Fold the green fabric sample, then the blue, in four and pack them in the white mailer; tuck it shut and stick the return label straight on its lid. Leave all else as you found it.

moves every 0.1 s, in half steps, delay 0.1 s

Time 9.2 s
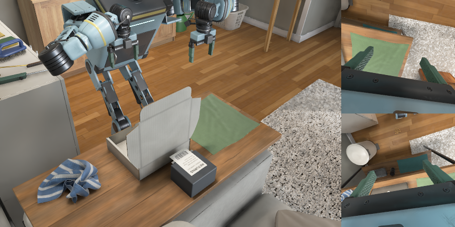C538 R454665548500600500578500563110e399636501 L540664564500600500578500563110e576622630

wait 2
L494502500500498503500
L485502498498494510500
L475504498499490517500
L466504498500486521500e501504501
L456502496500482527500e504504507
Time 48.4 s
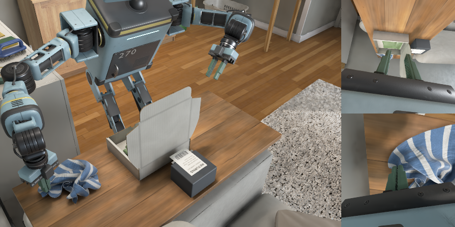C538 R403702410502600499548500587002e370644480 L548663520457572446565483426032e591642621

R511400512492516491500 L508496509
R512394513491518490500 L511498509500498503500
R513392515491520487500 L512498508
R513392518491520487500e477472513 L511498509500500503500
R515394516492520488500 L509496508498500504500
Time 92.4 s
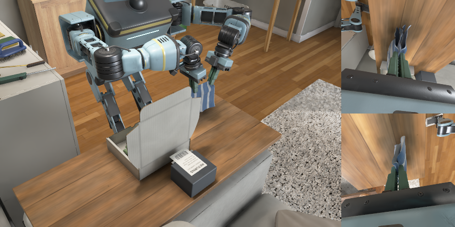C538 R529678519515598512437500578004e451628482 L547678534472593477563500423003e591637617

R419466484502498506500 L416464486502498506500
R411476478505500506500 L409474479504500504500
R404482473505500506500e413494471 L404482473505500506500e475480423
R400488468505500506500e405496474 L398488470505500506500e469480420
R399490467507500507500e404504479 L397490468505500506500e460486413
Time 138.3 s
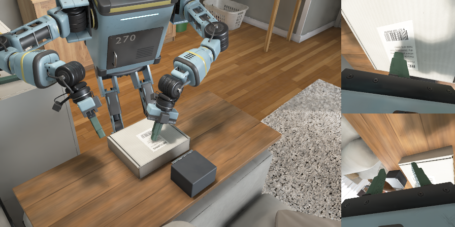C538 R446669437540586469468545583060e356625489 L490699463472590468592535518000e550628539

R484480476518504503500 L479506524e500490500
L491516511
hold
R500502500
L497498503
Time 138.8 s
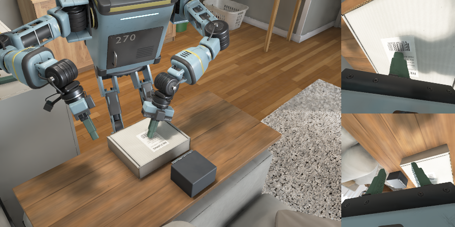C538 R443666432538590477470535589060e359623486 L486700468472590467592536518000e551626539

L495490507
L483490520
L474496531
L480508526
L492514509
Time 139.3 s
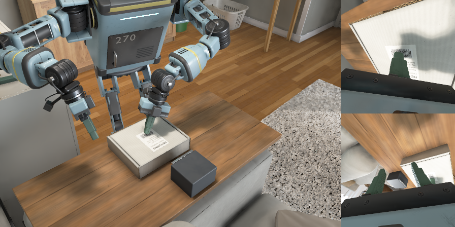C538 R443666432538590477470535589060e359623486 L482699472471590468592536518000e551625539

L497512503
hold
hold
L503478503e506480500
L509454510501498501540e518464505
L528440523501494501540
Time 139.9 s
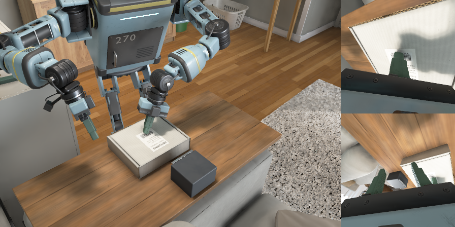C538 R443666432538590477470535589060e359623486 L482698473471590468592535518000e552624539

L547442541501492501540
L561444550501490501540
L567446558501488501500e572456554
L569446559501488501500e569454559
L569446559503488503500e567460566
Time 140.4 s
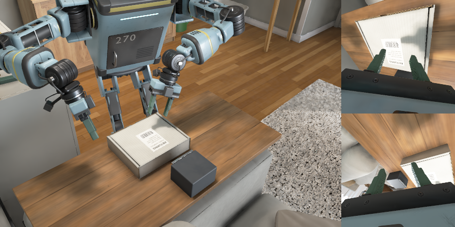C538 R443666432538590477470535589060e359623486 L495682485473590466589537526060e567613549

L569448562503488503500e565468573
L570446561501488501500e558466577
L569446559501488501500
L565448555503488503500
L539470535
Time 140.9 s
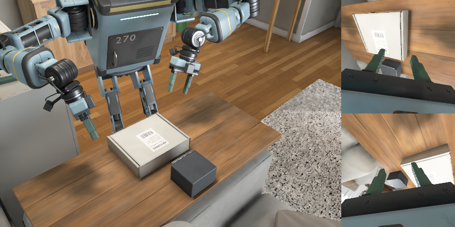C538 R443666432538590477470535589060e359623486 L516666503475590463584539537060e587602574

R500500500 L513490512
L501500499501498499500
hold
L500502500500500500500
hold
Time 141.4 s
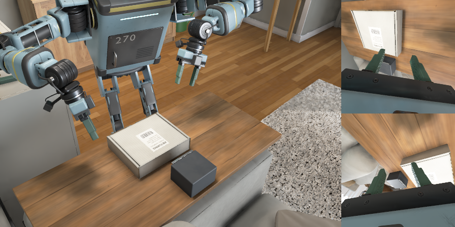C538 R443666432538590477470535589060e359623486 L519663506476590464583539540060e588602576

L500500500
hold
hold
hold
hold
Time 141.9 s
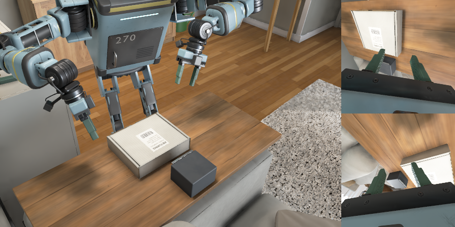C538 R443666432538590477470535589060e359623486 L519663506476590464583539540060e588602576

hold
hold
hold
hold
hold
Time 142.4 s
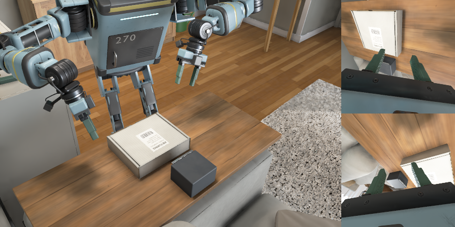C538 R443666432538590477470535589060e359623486 L519663506476590464583539540060e588602576

done
